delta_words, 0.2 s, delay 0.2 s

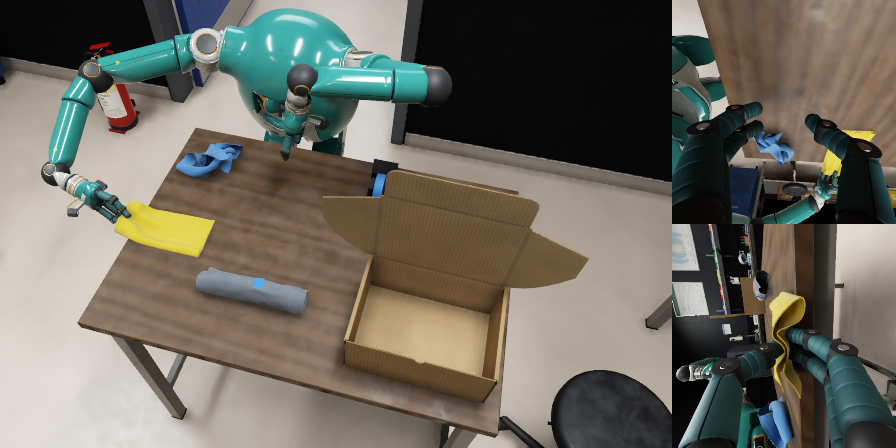R -557 1162 889, 86 22 -45, -21 97 7, 0, tips 0 -5 142, 12 9 145, -12 9 144. L -113 1012 1004, -18 98 9, -27 4 -96, 47, tips 0 32 146, 12 -31 147, -12 -31 147. Base. Camera 1184, 1 80 60, 100 -1 0

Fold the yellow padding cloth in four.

R left 1 up 13 tipaway 2 tipleft 7t500517490i500484492m500485493 L right 0 open 1t500500500i500500500m500500500
